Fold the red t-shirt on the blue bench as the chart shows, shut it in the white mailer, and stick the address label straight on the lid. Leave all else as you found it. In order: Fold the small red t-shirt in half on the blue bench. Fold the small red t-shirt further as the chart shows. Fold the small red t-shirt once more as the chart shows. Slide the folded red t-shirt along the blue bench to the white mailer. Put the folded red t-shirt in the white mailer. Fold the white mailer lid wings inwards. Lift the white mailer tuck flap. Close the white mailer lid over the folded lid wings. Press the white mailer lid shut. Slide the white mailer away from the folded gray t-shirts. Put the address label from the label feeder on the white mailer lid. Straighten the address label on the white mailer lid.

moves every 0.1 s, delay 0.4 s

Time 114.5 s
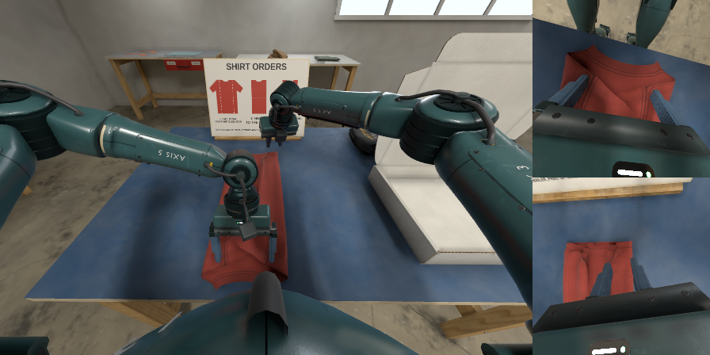C542 R509587389491589545598500520033e566532311 L488603295500594466400500501110e419527307 E500542

L500501493
L500501493
L500502493
L500502493
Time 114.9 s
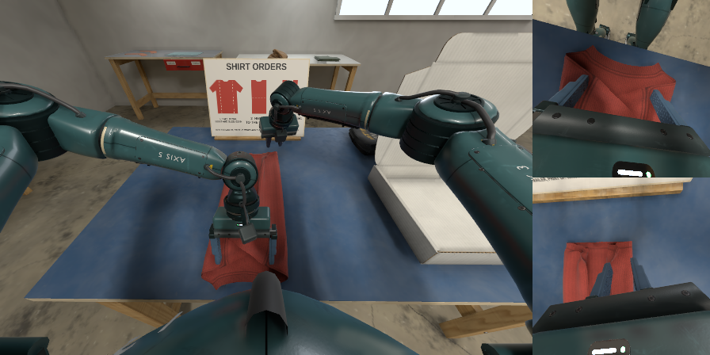C542 R509587389491589545598500520033e566532311 L488604294500594466400500501110e419527308 E500542

L500501493
L500501492
L500501492
L500501492
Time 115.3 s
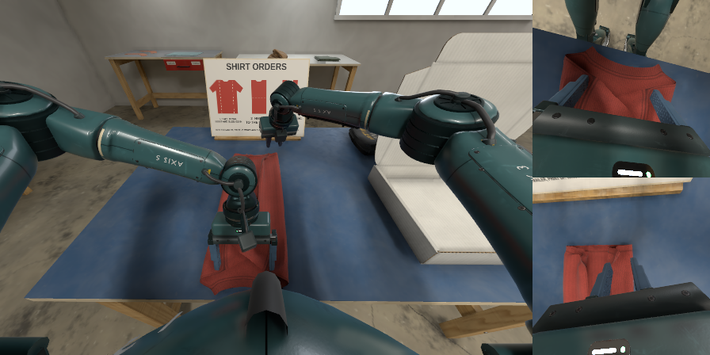C542 R509587389491589545598500520033e566532311 L488605292500594466400500501110e419527308 E500542

L500501492
L500501492
L500501493
L500501493
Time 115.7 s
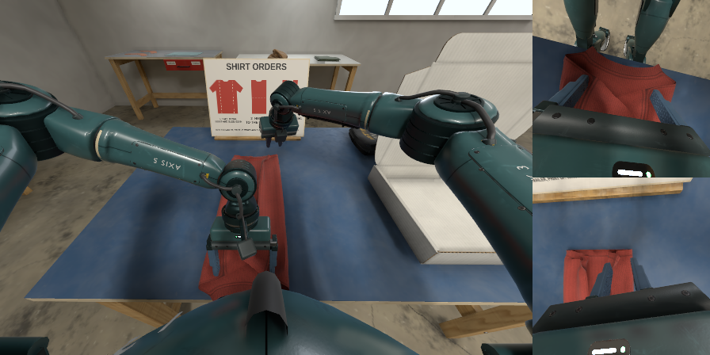C542 R509587389491589545598500520033e566532311 L488604289500594466400500501110e419527308 E500542

L499501492
L499501492
L500501492
L500501492
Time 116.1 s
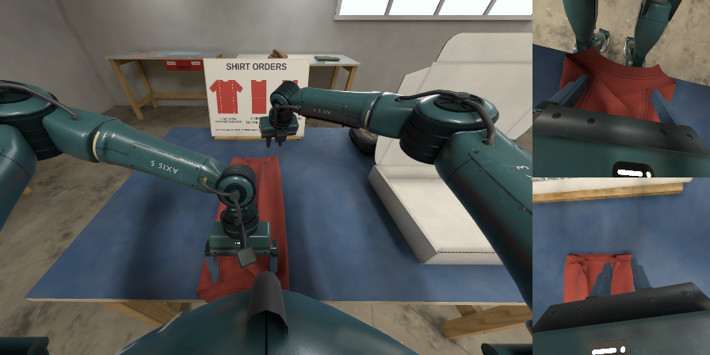C542 R509587389491589545598500520033e566532311 L488604286500594466400500501110e419527308 E500542

L500501492
L500502494
hold
L500501499
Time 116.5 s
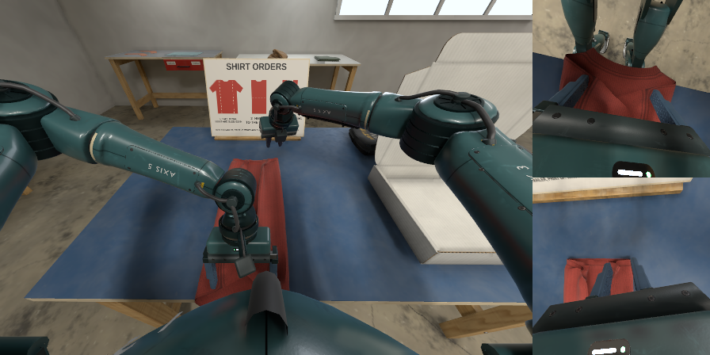C542 R509587389491589545598500520033e566532311 L488605282500594466400500501110e419527308 E500542

L500501499
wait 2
L500492499
L500482500500500500497
L500477502501500500500
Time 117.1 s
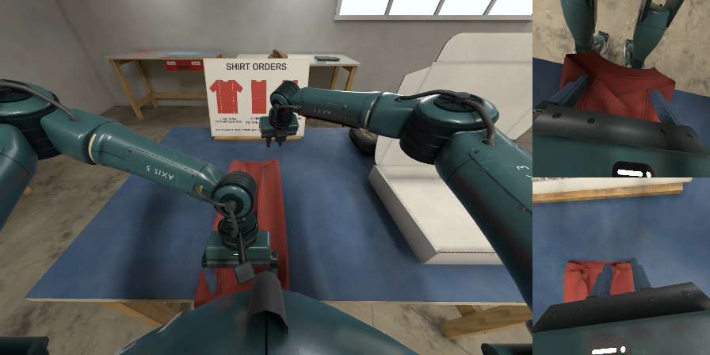C542 R509587389491589545598500520033e566532311 L488605281500594466400500501110e419526308 E500542

L499477506502501500494
L496479514505501500500
R500501499499500500500 L493481524508502500493e491484492
L490484534509503499500e488485490
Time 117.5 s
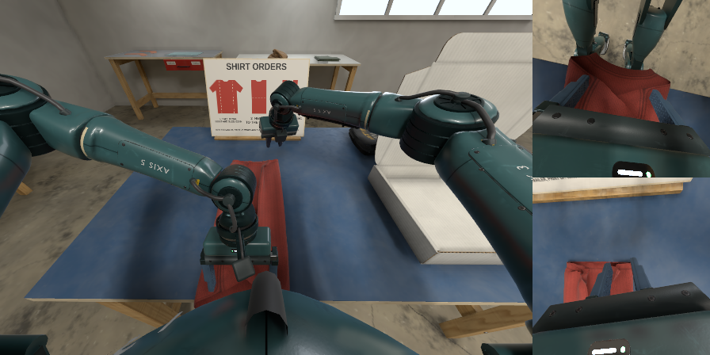C542 R509587389491589545598500520033e566532311 L488600281500594466400500501107e419525307 E500542

R500501499499499500500 L488486542510503499493
R501502499 L485488547510502500500
R501502499 L485490551510502500493
R501502499499500500500 L485493552509502500500
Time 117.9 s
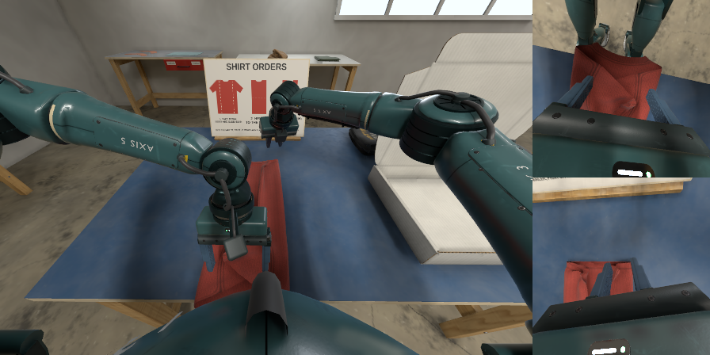C542 R509587389491589545598500520033e566532311 L486591288500597475400501503095e415519304 E500542

R500501498 L485495552510503500493e494499496
R500501498499499499500 L488497549510503500500e495498497
R501501499499499499500 L490499547510503499493e497501499
R500502499 L491501546510503499500e498504501
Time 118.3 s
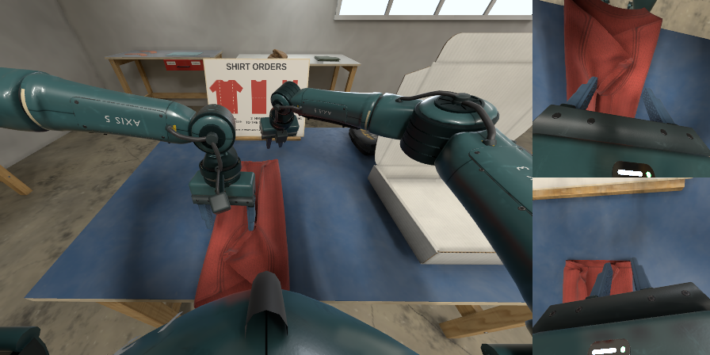C542 R509588388491589544598500520033e567532311 L480586309500599489400501507080e409516300 E500542

R500503498498500500500 L491502546510504498492e499505501
R500503498 L491502546510504498500
R500502499498499500500 L491502546510504498492
R500502499498499499500 L493503546509504498500
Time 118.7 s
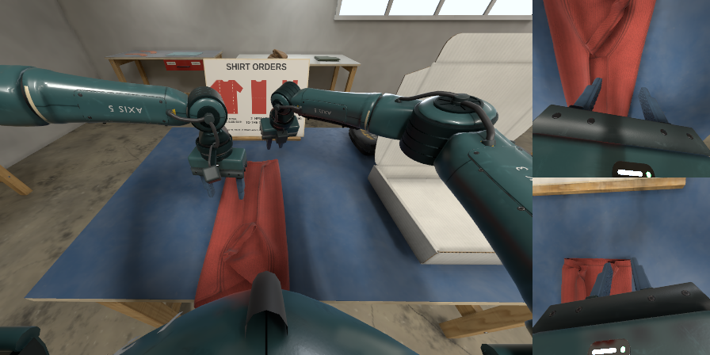C542 R509588388491590543598500521033e566532311 L475585330501600503401500511066e407516299 E500542

R500503499498500499503 L494504546509503498493
R500504499 L495504545510503498500
R500504499498499500500 L496505544510504499492
R500505498 L498506542510504499500e510507507
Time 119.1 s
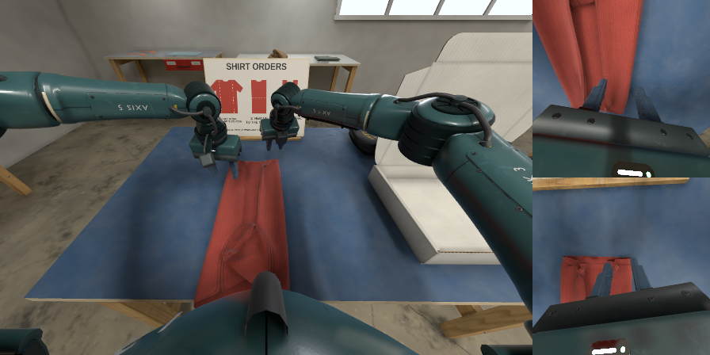C542 R509589387491591540598500522033e566533311 L471585350504599516402501517050e407519300 E500542

R500506498 L500508540509504498500
R501509498499500499500 L502512535506502498500
R500511499 L505517529
R499511499 L507518521
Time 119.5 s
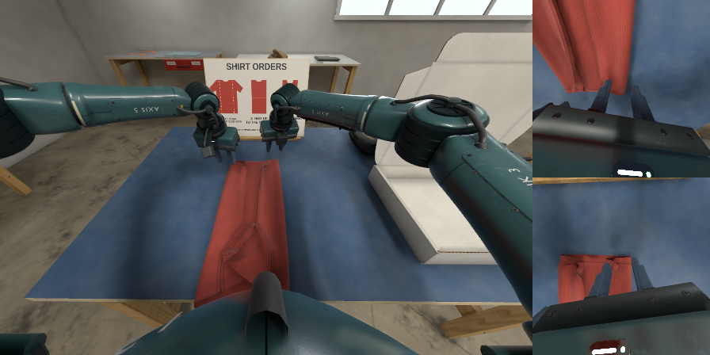C542 R509591387491592537597500523036e565533311 L468587369507595529403500523035e410524303 E500542

R499508499 L506515514501500500500
R500505499 L504508507
R500502500 L501503503
hold
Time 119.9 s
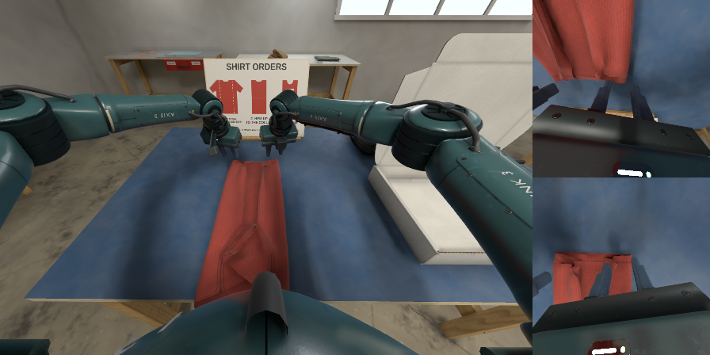C542 R509595386492593536597500523036e565535311 L469593383509593535403500525035e416529307 E500542

hold
R500503500500501501500 L502503500500500499500
R500506501500501502500 L503506501500499498500
R500508501499501502500 L503507501499499498500
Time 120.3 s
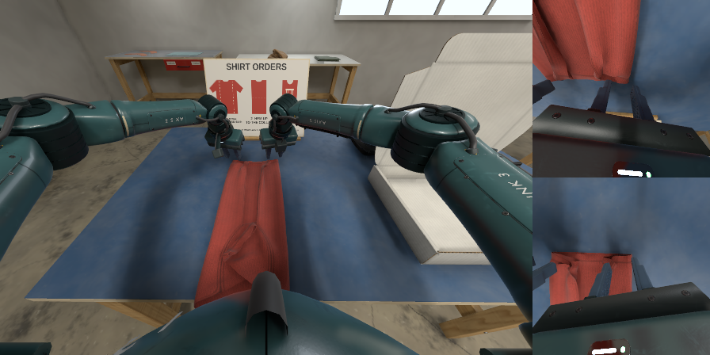C542 R509597386492593537597500523036e565536312 L470596386509593536403500525035e420532309 E500542

R499507501499501502500 L503507501499499498500
R498507501500501502500 L503507501500499498500
R499508501500501502500 L503507501500499498500
R500509501500501502500 L503507501500499499500
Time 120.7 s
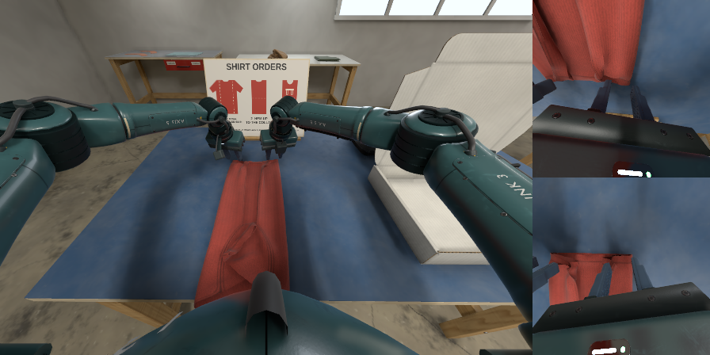C542 R509598386491593536598501522036e565537312 L471598386510593536403502524035e420533309 E500542

R500507501500501502500 L503506501500499499500
R500504501 L501504500500499499500
R500501500 L500501500
R500500500500500500497 L500500500
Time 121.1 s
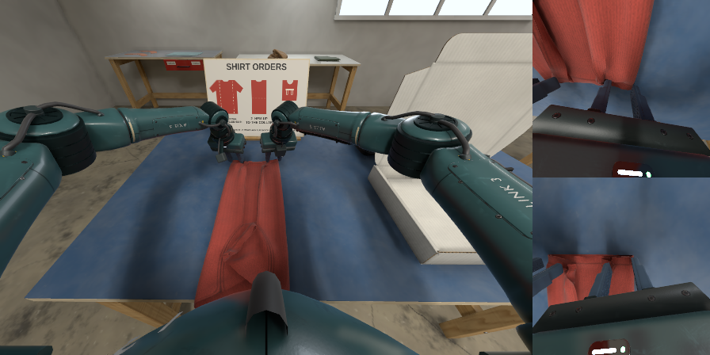C542 R509602386488593536598504520036e565539312 L472601387513593535403505523035e421535309 E500542

R500500500500500500496
hold
R500500500500500500503
hold
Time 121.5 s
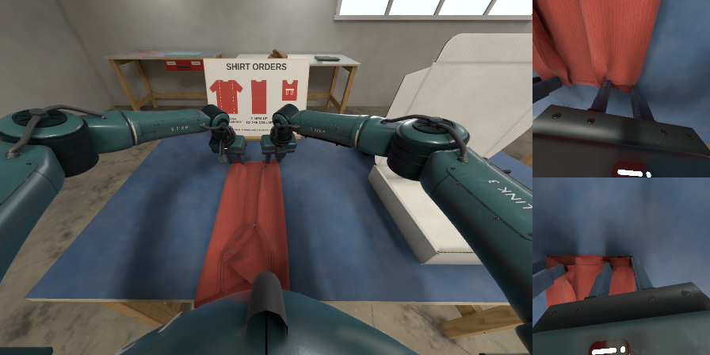C542 R508603387487592536598506520034e565541312 L472602387513593535403505522035e421536309 E500542

hold
hold
hold
hold
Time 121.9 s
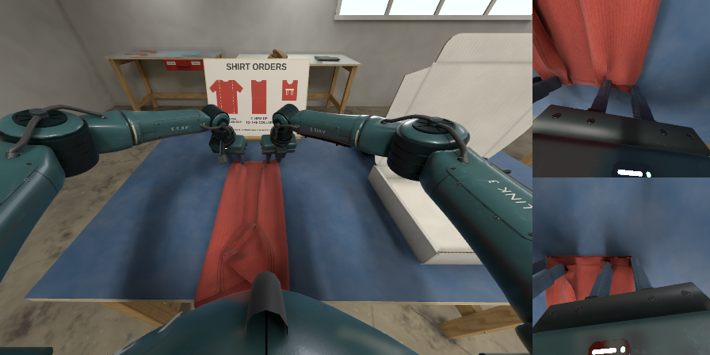C542 R508603387487592536598506520035e565541312 L472602387513593535403505522035e421536309 E500542

hold
R500502500 L500501500
R500503500 L500503500
R500504500 L500504500
R500503500 L500504500
R500503499 L500504500
R500504500 L500503500
R500504500 L500503500
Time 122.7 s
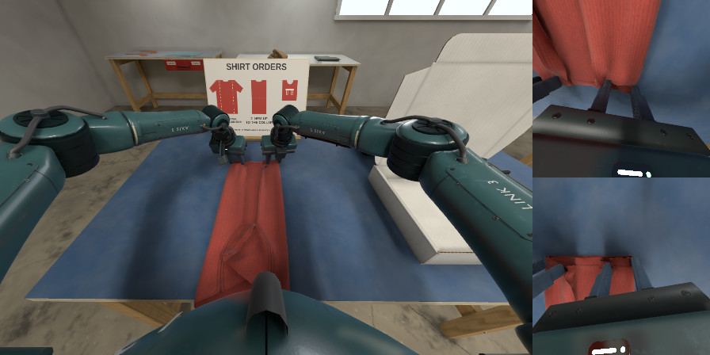C542 R509604387487592536598506520035e565541312 L472603387513593535403505522035e421536309 E500542

R500503500499500500494 L500504500500500500494
R500504500
hold
L499504500
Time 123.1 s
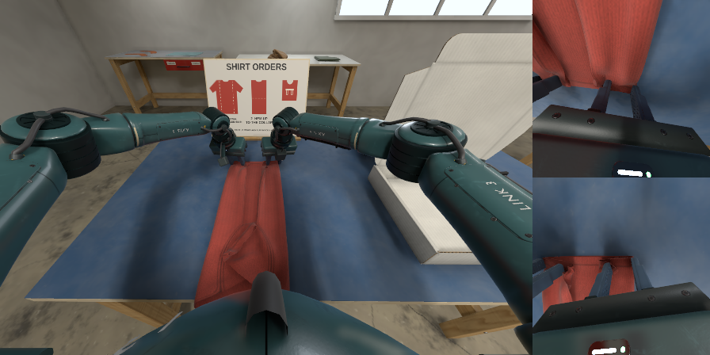C542 R509605387487592536598506520035e565542312 L472604387513593536403505522035e421537310 E500542

R501504500500500499494 L499504500499500500494
hold
hold
L499505500
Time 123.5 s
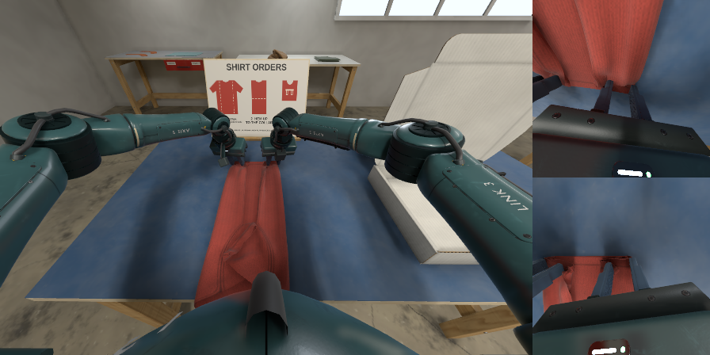C542 R508606387487593536598506520029e565542312 L473604387513592536403506522029e421537310 E500542

R502504501500500500493 L499505500500500501493
L499504500
hold
hold
R502504501499500499492 L499505500499500500493
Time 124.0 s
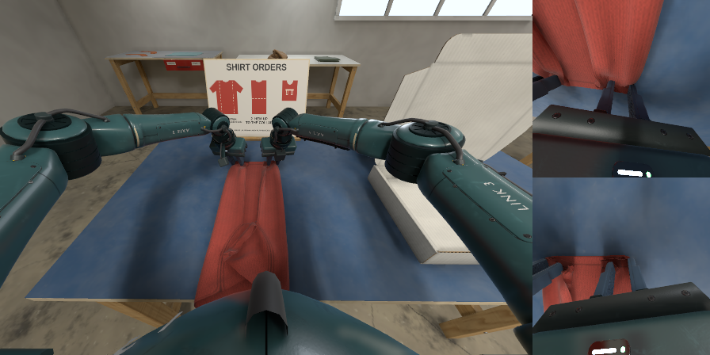C542 R508606387487592536598506520024e565542312 L473604387514592536403506522024e421538310 E500542

hold
hold
hold
R501505501500500499495 L499504500500500501494
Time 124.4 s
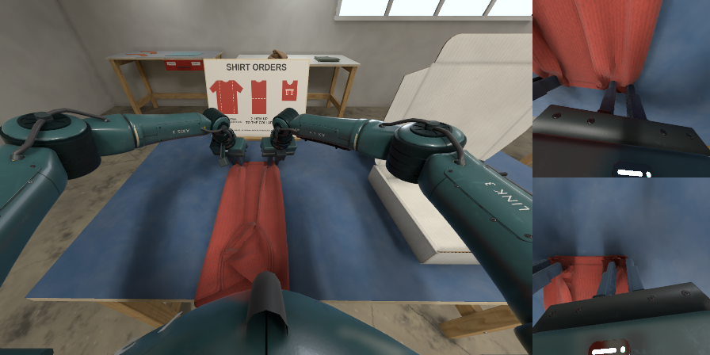C542 R508605387486592536598507520018e565542312 L473604387514592536403506522018e421538310 E500542

hold
R501505500500500499497 L499505501499500501497
hold
R502504500
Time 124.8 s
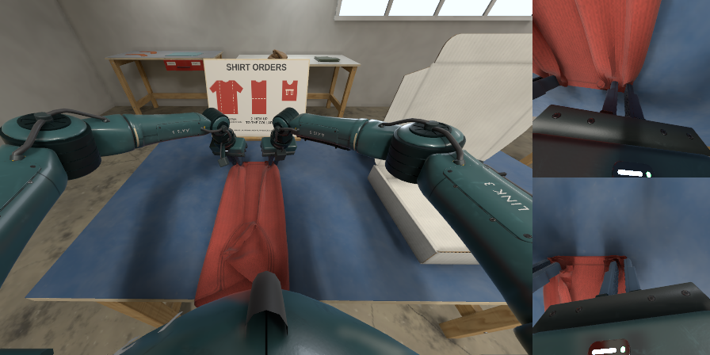C542 R508605387486592536598507520009e565542312 L473604387514592536403506522010e421538310 E500542

hold
R501505501499501499497 L499504500500500500497
hold
hold
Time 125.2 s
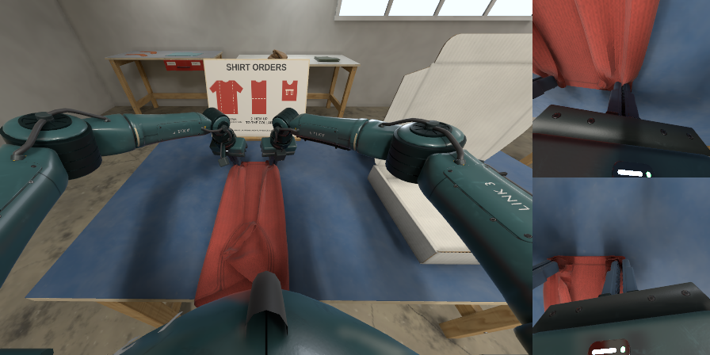C542 R508605387487592537598506520007e565542312 L473604387513593536403506522003e421538310 E500542

hold
R501504500
hold
hold
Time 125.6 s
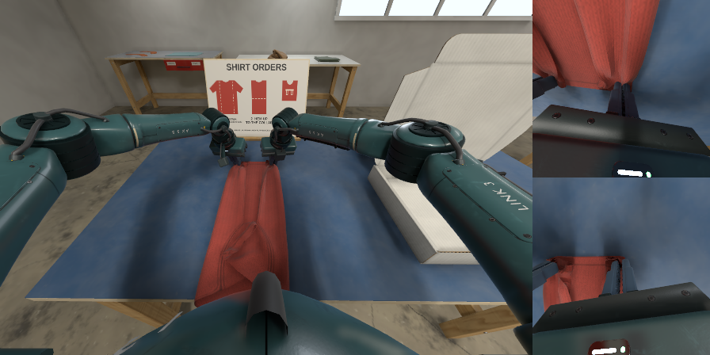C542 R508605387487592536598506519006e564542312 L473604387514592536403506522002e421538310 E500542

R501500500 L499501500499500501500
R502496500 L498496500
R502490499 L498491499
R501485497500499499500 L499486497500500501500
R500483494 L499483494
R500483492 L499483492
R500483488501500500500 L499483489501500500500
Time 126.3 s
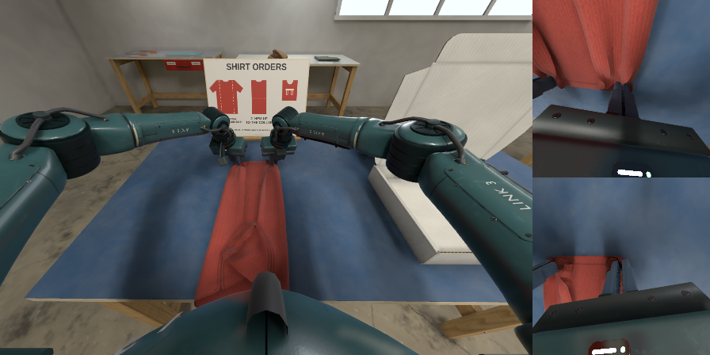C542 R509605386488593536598506519006e565541312 L472604387513593535403505522002e421537309 E500542

R500484486 L500484486
R501485484501500501500 L499485484501500500500
R501486483 L499486483501500499500
R500486482501500500500 L500486483
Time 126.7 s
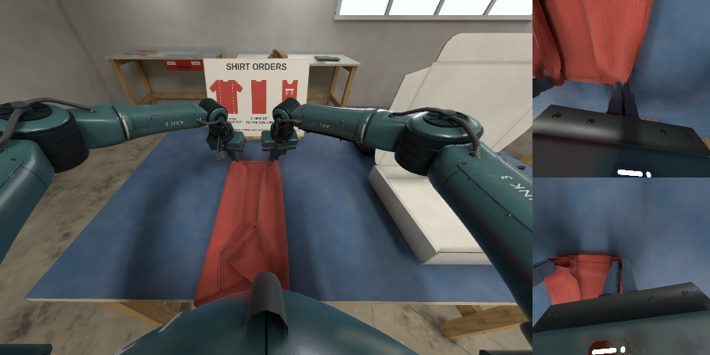C542 R509598384488593536598505520006e568537311 L472597384512593535403505522002e419533308 E500542

R499486483 L500486483501500500500
R500486484501500500500 L499485484
R501486485 L499486485501500500500
R501486485501500500500 L499486485
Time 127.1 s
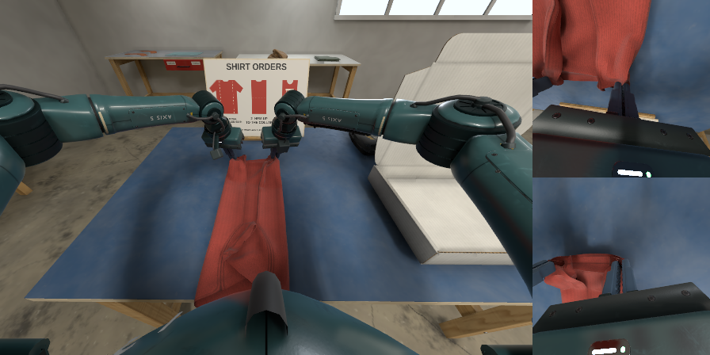C542 R509591377487592538598505520006e574532310 L472590378513592537403505522002e413528305 E500542

R500486485501500501500 L500486485501500500500
R500486484501500501500 L500485485
R500486484501500500500 L500486485501500500500
R500486485501500500500 L499486485502500499500
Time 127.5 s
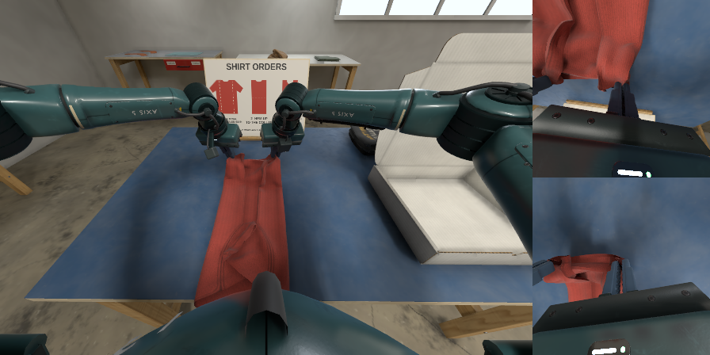C542 R509585370487591539598505520006e579528308 L471584371513591539403505522002e408524302 E500542

R500486485501500500500 L499486484
R500486484502500500500 L499486484501500500500e493489491
R500487484 L500487484501500500500
R500488485501500501500 L500488486501500500500
